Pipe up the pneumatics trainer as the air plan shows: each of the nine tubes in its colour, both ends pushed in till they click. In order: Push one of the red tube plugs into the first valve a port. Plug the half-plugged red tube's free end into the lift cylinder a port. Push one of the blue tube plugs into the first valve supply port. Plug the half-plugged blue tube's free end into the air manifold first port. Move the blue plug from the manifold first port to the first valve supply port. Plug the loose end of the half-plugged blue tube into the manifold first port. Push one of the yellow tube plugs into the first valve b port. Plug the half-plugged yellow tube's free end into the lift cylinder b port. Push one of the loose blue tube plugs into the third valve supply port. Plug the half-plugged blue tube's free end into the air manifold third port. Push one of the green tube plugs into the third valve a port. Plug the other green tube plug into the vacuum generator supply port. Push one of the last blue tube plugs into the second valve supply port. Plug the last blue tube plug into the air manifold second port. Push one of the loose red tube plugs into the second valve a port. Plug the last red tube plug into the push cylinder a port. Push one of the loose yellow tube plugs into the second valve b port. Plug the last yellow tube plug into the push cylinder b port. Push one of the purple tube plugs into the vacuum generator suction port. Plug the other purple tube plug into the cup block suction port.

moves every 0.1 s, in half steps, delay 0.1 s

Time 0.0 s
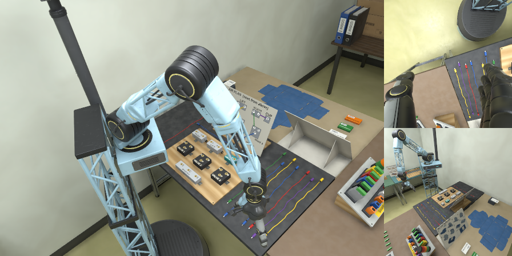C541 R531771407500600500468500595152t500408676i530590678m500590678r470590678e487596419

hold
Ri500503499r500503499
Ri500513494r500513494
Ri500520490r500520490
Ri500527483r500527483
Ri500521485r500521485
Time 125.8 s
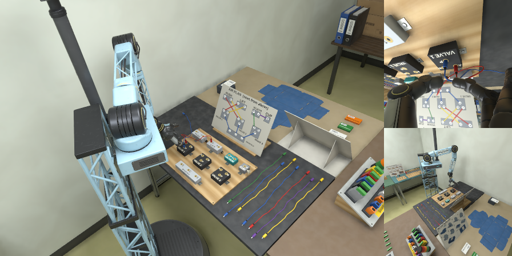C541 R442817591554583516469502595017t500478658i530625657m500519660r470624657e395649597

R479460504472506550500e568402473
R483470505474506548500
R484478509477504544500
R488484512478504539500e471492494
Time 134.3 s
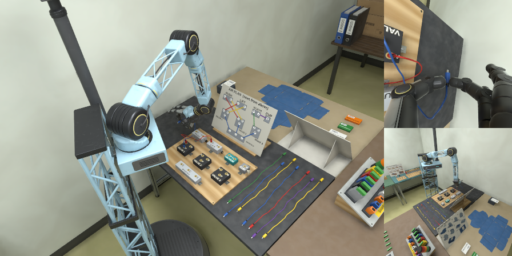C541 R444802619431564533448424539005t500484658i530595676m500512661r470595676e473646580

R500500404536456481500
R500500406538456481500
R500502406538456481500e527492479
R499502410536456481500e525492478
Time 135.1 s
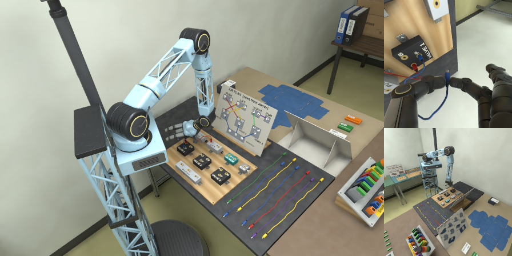C541 R444803581432568526428444459005t500484658i530595676m500512661r470595676e487641569

R500504427536458481500
R499510431536458483500
R498520435536458483500
R498536438534460484500
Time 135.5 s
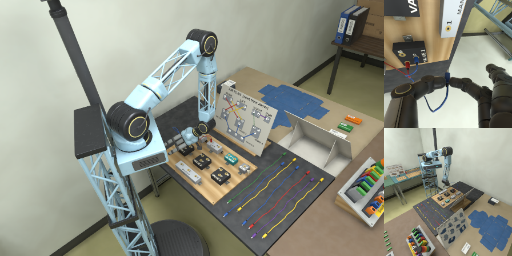C541 R444804566434571525439469427005t500484658i530595676m500512661r470595676e495641562

R496556446529466485500
R498574457525472488500
R499574473518482491500
R499564485509490494500
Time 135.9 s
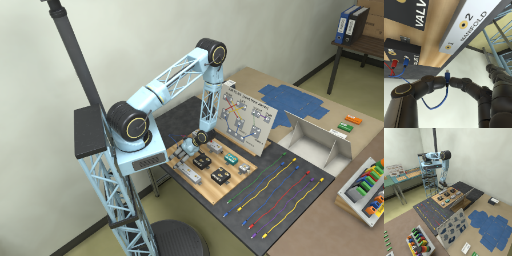C541 R444818554435572524460495409005t500484658i530595676m500512661r470595676e506657555

R499546494505494497500
R500530498
Rt500512493m500481488r500499500
R500504500t500509495i500498501m500486492r500498501
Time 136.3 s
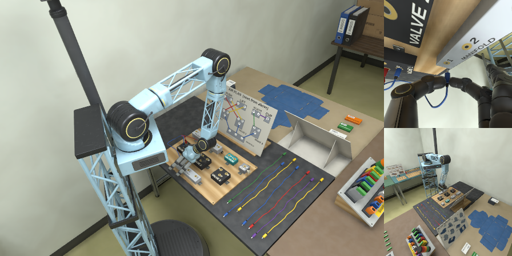C541 R444826553435572524463499407005t500484658i530595676m500512661r470595676e508665555

Rt500506496m500490494r500498501
Rr500499500
Ri500501500
Ri500501500r500501500
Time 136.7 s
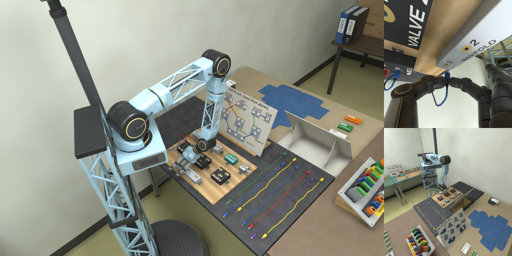C541 R444827553435572525463499407005t500484658i530593677m500512661r470593677e508665555

hold
hold
hold
hold
